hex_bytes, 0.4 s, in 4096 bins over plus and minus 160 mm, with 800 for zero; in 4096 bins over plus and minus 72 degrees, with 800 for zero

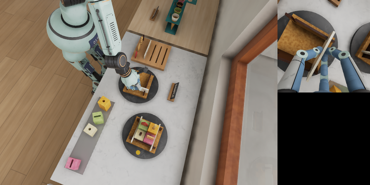R 55 833 403, 44 89 -7, -29 7 -95, 3, tips 0 -11 147, 6 5 146, -6 6 145. Base. Camera 1734, 6 91 41, 100 -7 0

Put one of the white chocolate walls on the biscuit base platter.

7D27F98588178077FAFFF800800800800800800800800800800800800
